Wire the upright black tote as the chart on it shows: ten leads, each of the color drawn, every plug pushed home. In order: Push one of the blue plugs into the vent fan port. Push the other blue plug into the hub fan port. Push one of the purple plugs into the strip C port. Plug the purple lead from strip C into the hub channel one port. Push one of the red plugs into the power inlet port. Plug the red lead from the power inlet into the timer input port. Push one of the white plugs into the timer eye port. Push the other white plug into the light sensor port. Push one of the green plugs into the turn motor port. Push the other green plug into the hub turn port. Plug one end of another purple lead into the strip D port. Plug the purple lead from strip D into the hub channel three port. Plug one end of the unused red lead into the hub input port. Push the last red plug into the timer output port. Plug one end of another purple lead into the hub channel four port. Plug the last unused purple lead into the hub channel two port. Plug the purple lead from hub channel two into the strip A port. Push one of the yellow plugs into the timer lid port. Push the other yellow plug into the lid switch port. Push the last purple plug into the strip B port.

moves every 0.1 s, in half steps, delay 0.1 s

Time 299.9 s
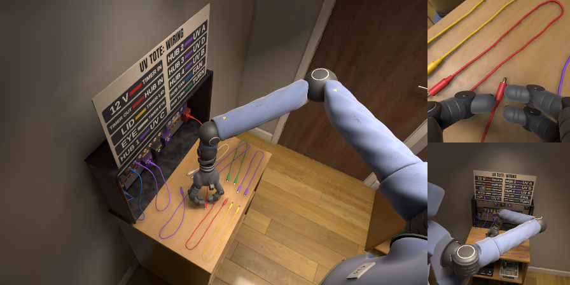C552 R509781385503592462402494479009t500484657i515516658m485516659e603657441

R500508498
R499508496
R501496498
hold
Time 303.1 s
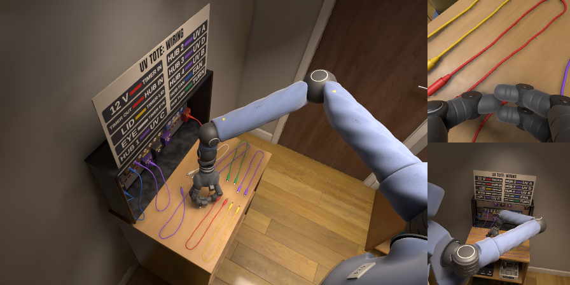C552 R508782385503593462402494479000t500491657i515503658m485508659e603658441

Rt500508495m500492497
hold
hold
R501492498t500507496i500497498m500493498
R501482498t500505498i500499499m500495499
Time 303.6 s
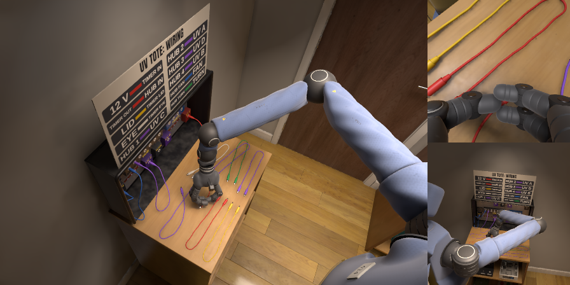C552 R509782385503593462402494479000t500492658i515503658m485508659e603658441

R499470496t500503498i500501500m500497499
R499462496
R500456498
R501456498i500498500
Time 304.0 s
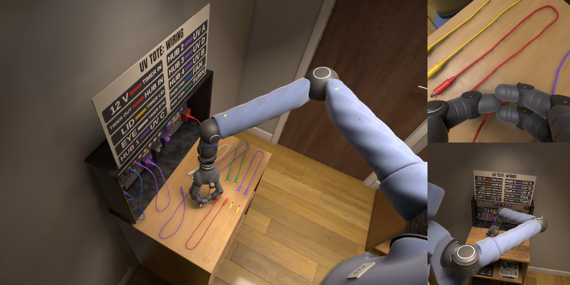C552 R509776385503593462402494479000t500491658i515504659m485508660e604656441

R499470496i500498499m500496498
R499488496t500505497i500497499
Rm500495498
R500498498
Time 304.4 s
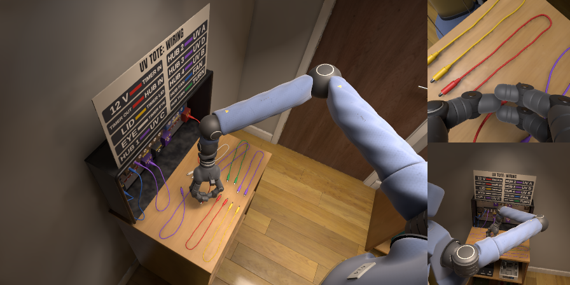C552 R509771385503593462402494479000t500491658i515504659m485508660e605653442

R500494498
R501472498500502502500t500506496i500497498m500494497e509484504
R502448500502504501500e514468505
R500422508509514502500t500507496i500496498m500493497e527458510
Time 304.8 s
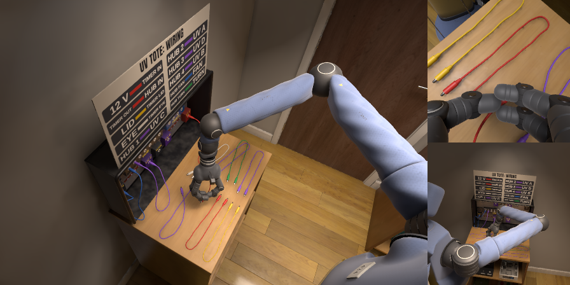C552 R509768385502593462402494480000t500491658i515503659m485507660e606652442

R499412523516524504500t500506497i500497499m500495498e542454510
R498420556520534507500t500503498i500499500m500497499e554456511
R494438584521542509500e556466509
R494456598521546511500e560478510
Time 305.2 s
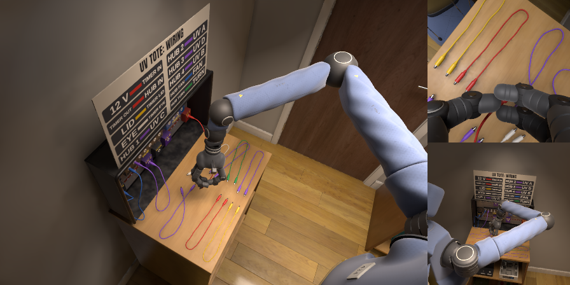C552 R508751394491596474400491500000t500491659i515503659m485508660e614641444

R495466602522548515500e564486509
R494468598523550519500
R493466597522552521500
R495466596520552524500
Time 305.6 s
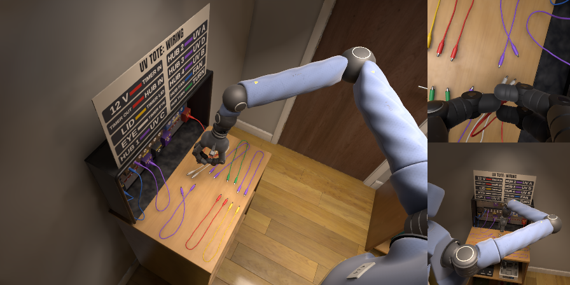C552 R506744417475597496408477533000t500491659i515503659m485507660e628637446

R493468597519550526500
R493470597516548529500e559512504
R491472597514548532500e554516503
R488474602514544532500e550522502
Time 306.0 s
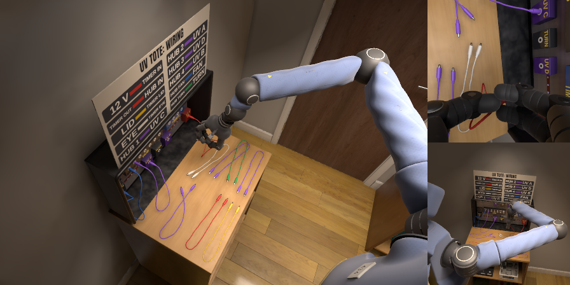C552 R504737439459589519432457559000t500491659i515503659m485508660e640639447

R482482603512540532500e542534502
R466498603510536533500e523544502
R450520597507530529500e497550505
R442534582505518519500e477546499
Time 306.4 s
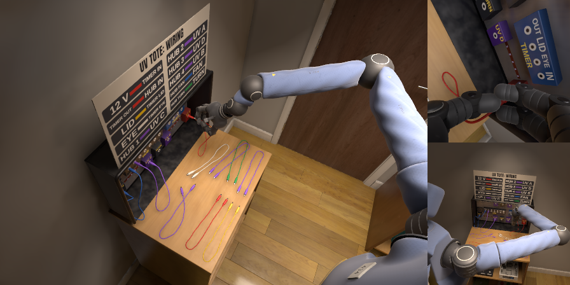C552 R498735462449578537462441571000t500491659i515503659m485508660e647644447

R443538568504508509500e464542503
R454532548e465532500
R468522531503500503500e475518500
R485510514e490512500
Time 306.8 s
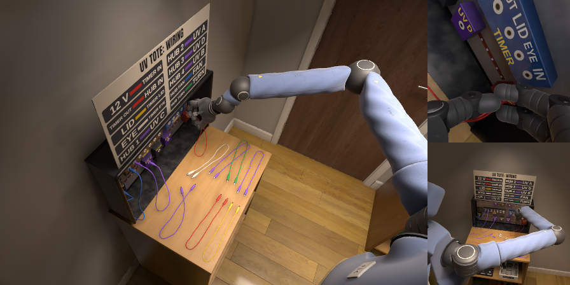C552 R488743477447574542471438573000t500491659i515503659m485508660e640651448

R494502501
hold
hold
hold
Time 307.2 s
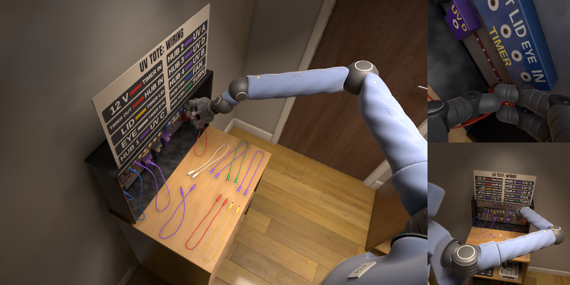C552 R486744478446573542471437572000t500491659i515503659m485508660e639652447

hold
R499496496502500500500
R495494497
R491494498501500498500
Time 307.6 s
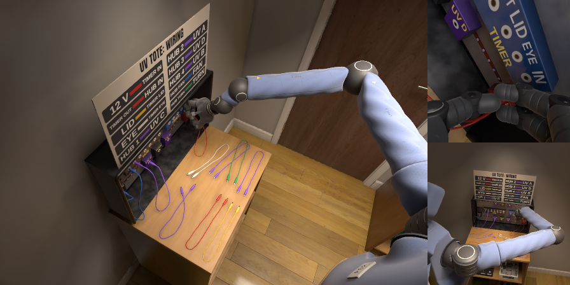C552 R486744478446573542471437572000t500491659i515503659m485508660e638652447

R491496498501500498500
R492496500
R492496500
R492496500
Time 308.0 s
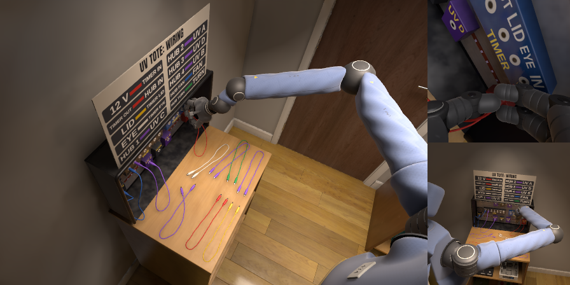C552 R484743479447573543470437572000t500491659i515503659m485508660e636651447

R492496500
R492496500
R501496496
hold
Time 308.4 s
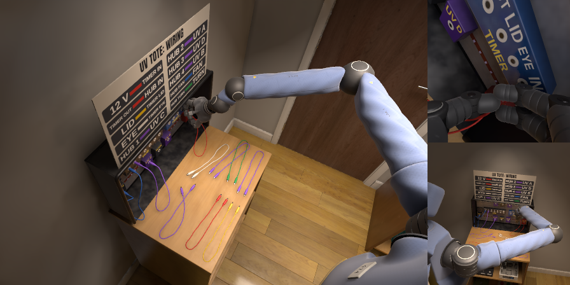C552 R484744479447573543470437572000t500490659i515503659m485507660e635652447

hold
hold
hold
hold
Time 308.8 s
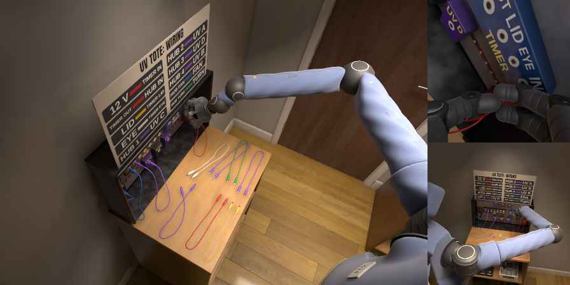C552 R484744479447573543470437571000t500491659i515503659m485507660e635652447

R493488496
R488480495
R490480494
R492484494
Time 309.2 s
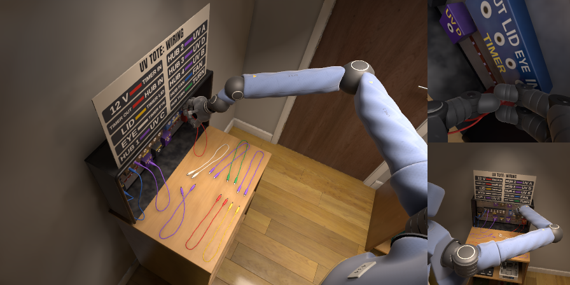C552 R483742478447573543470437572000t500490659i515503659m485506660e635651447

R493488496
hold
hold
R495486495499504511500t500506497i500499499m500497498
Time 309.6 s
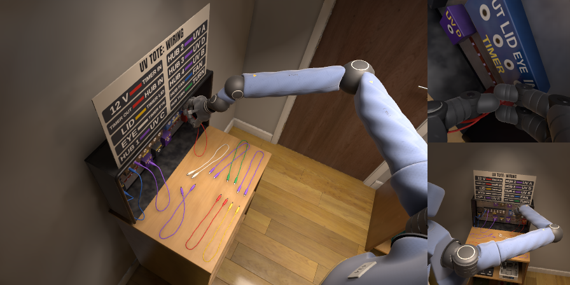C552 R483741478447573543470437572000t500490659i515503659m485506660e634651447

R496482493499508519500
R498482492498510523500t500507496i500498498m500496497
R497482495496510524500
R495484495494510526500t500508496i500497498m500495497e535522500
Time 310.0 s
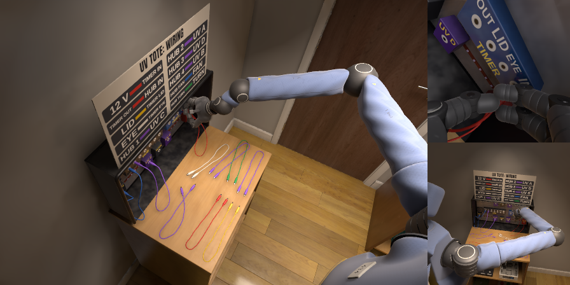C552 R483739477441567545483436575000t500490659i515503658m485507660e640654447

R495486495496510526500
R497486497496510526500
R496490499494508526500t500509495i500497498m500494497
R490492502496506517500
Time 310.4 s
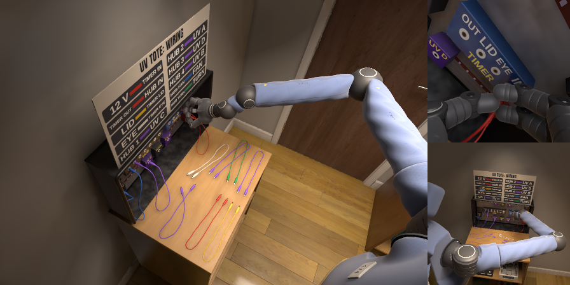C552 R482737476434559547500437578000t500490659i515502658m485507660e646658447

R487494505t500510494i500496498m500493496
R483494506
R484494508
Rt500512494i500496498m500492497
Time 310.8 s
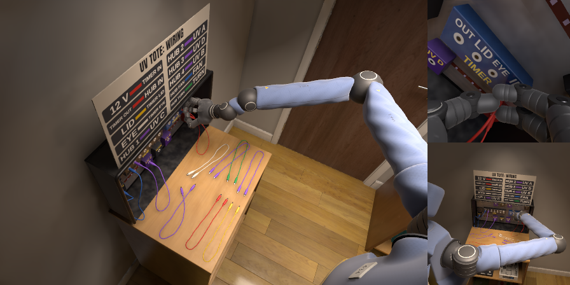C552 R481737477432556547504439579000t500490658i515501658m485507659e648661447

hold
hold
R494492501t500509495i500498498m500494497
R496492501t500501497i500507500m500502499
R498492500t500492500i500514501m500510500
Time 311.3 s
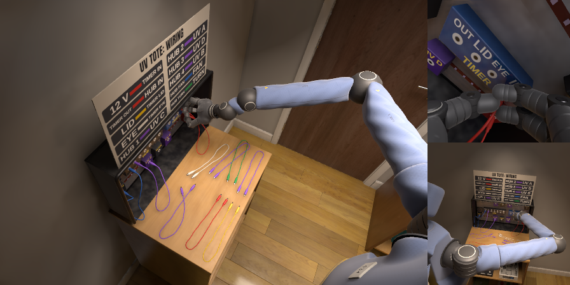C552 R481737477432556547504439579000t500490658i515501658m485507659e647662447

R501492498t500488502i500515502m500513502
R508494492t500488503i500513502m500514503
R517494487t500494501i500508501m500509502
R530486480m500503500e527492500
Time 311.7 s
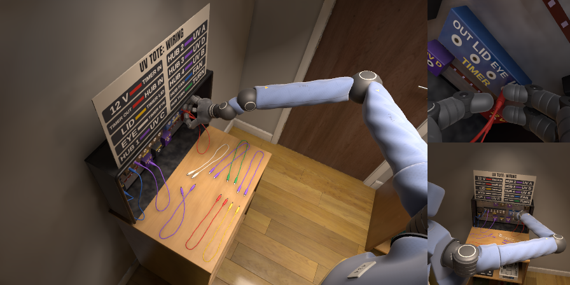C552 R481737477432556547504438579015t500480659i515516660m485518660e648662447

R541478473500498498500t500500499m500499500e539484501
R553466466498492492500e551474500
R562460458496486483500e549464498
R563460455494472468500e537446501
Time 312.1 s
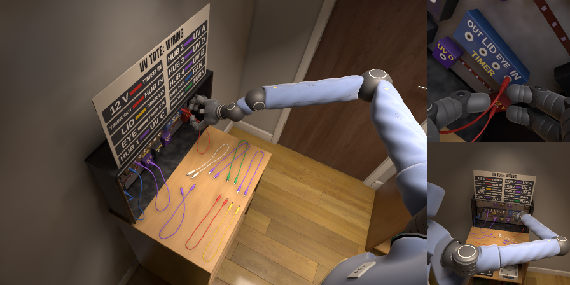C552 R490733472432557546501439579020t500478659i515520660m485520660e657658447

R557470457491460457500
R550484459488452451500
R540500455484448452500e467444502
R532516453481444455500e447452503
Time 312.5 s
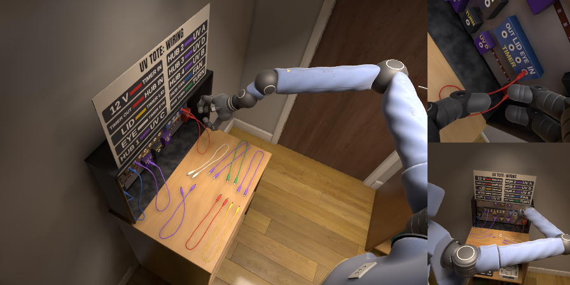C552 R502728463440576525465446577020t500478659i515520660m485520660e661647447

R524524455479442458500
R520532456478440462500
R517536454477442467500
R515538453477448473500
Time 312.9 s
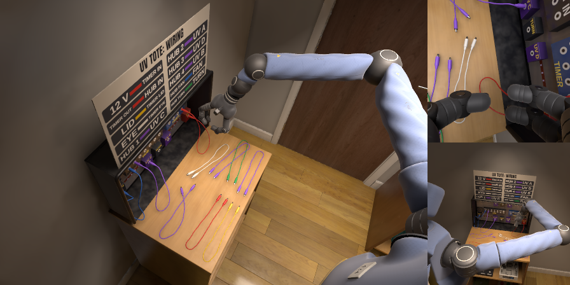C552 R509734452460592493424472558020t500478659i515520660m485520660e649639447

R513536453478454479500e413494497
R513530462482466486500
R509520471487478491500
R508512482
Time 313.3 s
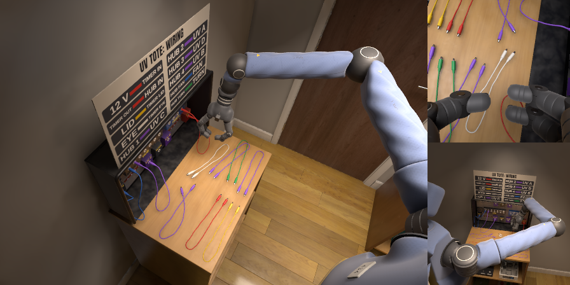C552 R512742443480593469406491532020t500478659i515520660m485520660e634637447

hold
R501498498500500498500
hold
R497500495
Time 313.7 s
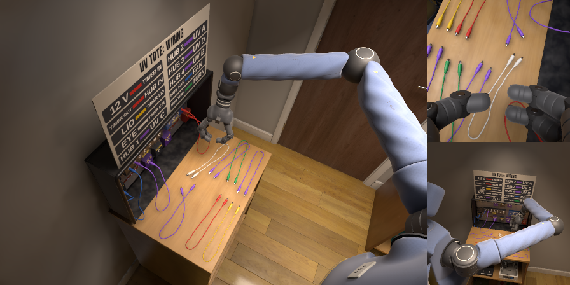C552 R514744441484592466404494528020t500478659i515520660m485520660e631638447

R489516488502504500500
R480534478502510500500
R471554468500520500500
R464568462500530500500e490554502
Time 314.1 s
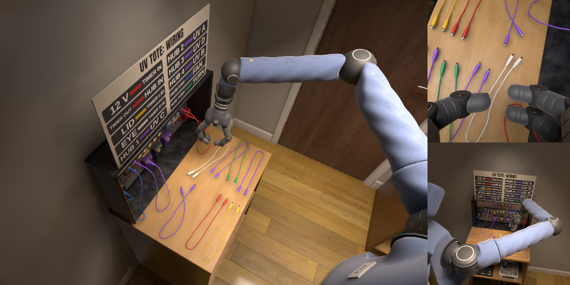C552 R512747440484593466405494530020t500478659i515520660m485520660e630641447

R458580455502538500500
R455584451502540501500
R457580453500532502500
R461570460500522502500e480558493
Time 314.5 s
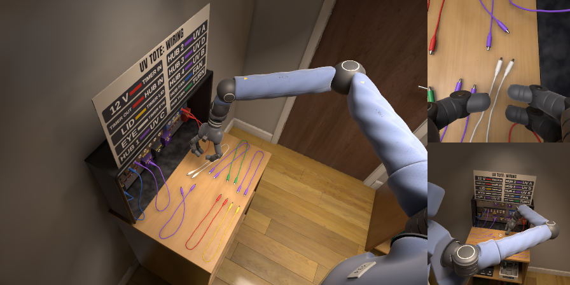C552 R502765431477593472416495554020t500478659i515520660m485520660e627653446

R469556468500512502500e478540493
R480536476
R488516486
hold
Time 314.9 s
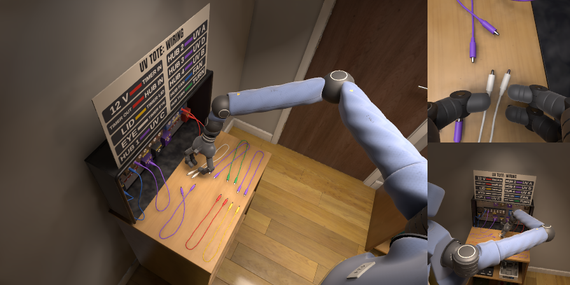C552 R496777425474593474422495562020t500478659i515520660m485520660e621662445

R501498498
hold
hold
hold
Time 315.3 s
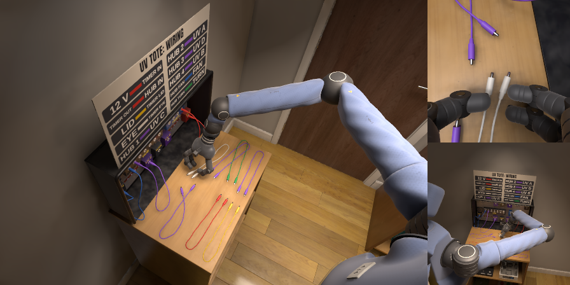C552 R495778424473593474422495562020t500478659i515520660m485520660e621663445

R501498498
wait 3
R501498498t500502500i500499500m500499500
R504500501t500505498i500497498m500496498
R507500504t500502499i500499499m500498499
R510500506500500502500t500505498i500496499m500496498
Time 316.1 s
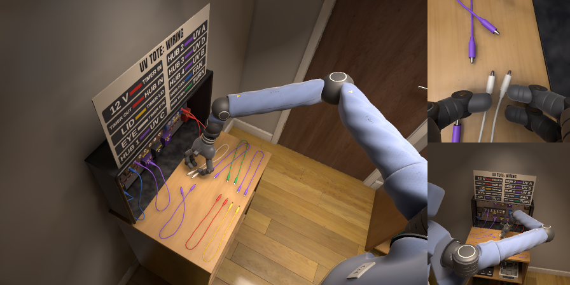C552 R496778425473593474422495562017t500480658i515519660m485519660e622663445

R510500506t500500501i500500501m500500501
R509500504t500503499i500497499m500497499
R507500504500498500500t500498501i500501501m500502501
R505502503t500498501
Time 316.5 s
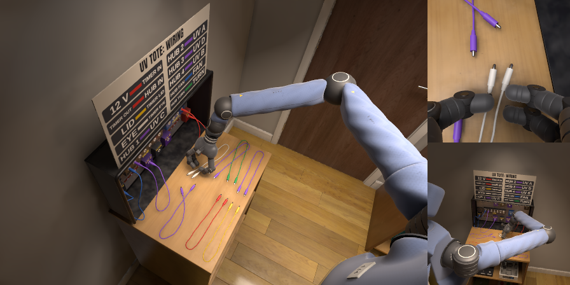C552 R498779426472593474422494562011t500483657i515517659m485516659e624663445

R502506501m500502501
R500508498
R500506498
R500506498
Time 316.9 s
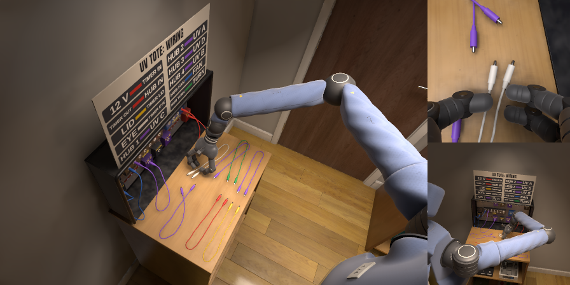C552 R498781427473593474422494562014t500481658i515518660m485518660e624664445

R500508498
R499508496
R501496498
Rm500501502
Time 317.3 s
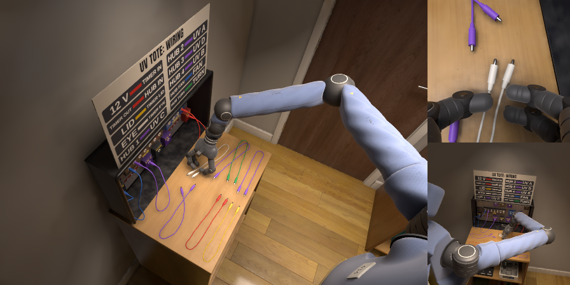C552 R498782427473593474422494562014t500481658i515518660m485517659e624665445

hold
hold
hold
hold
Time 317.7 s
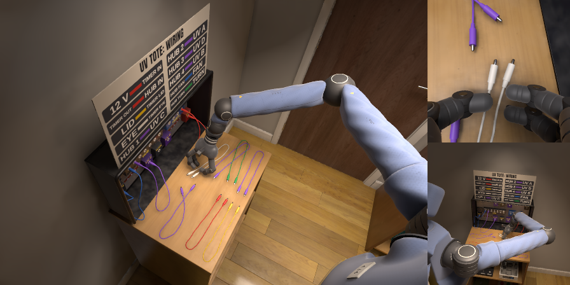C552 R498782427473593474422494562015t500481658i515518660m485518660e624665445

R496498491
R491498488
R487498489
R487498489
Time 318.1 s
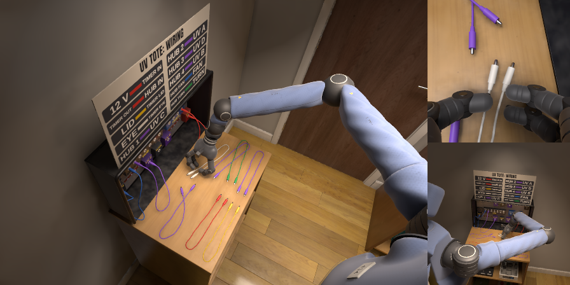C552 R497782426473593474422494562015t500481658i515518660m485518660e623665445

R488498486
R489496488
R489496488
R489498488
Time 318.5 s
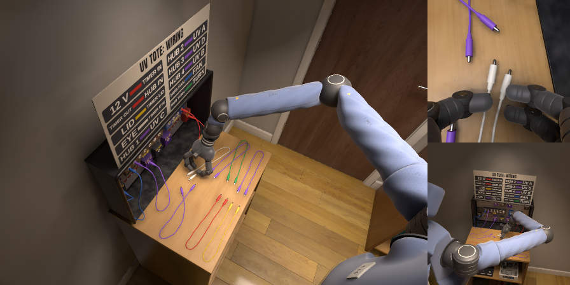C552 R495782424473593474422494562015t500481658i515518660m485518660e621666445

R489498488
R489498488
hold
hold
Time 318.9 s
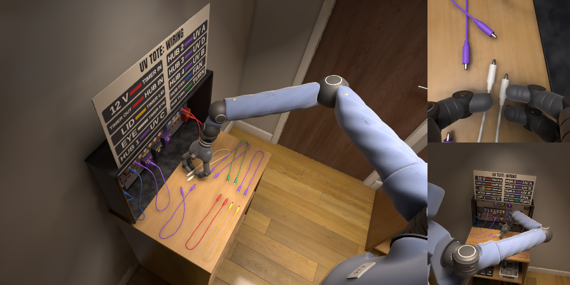C552 R492782422473593474422494562015t500481658i515518660m485518660e619666444

hold
Rt500505500i500495500m500495500
hold
Ri500495500m500495500
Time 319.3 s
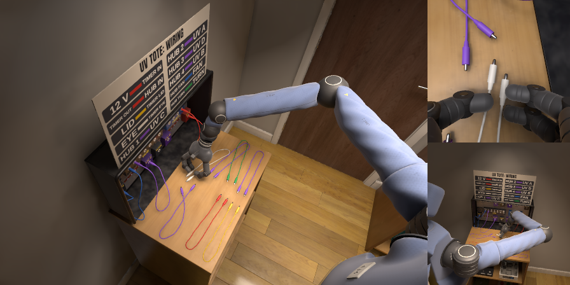C552 R492782422473593474422494562010t500483658i515516660m485516660e619666444

Rt500504500i500495500m500495500
Ri500495500m500495500
Rt500503500i500495500m500495500
Rt500504500i500495500m500495500
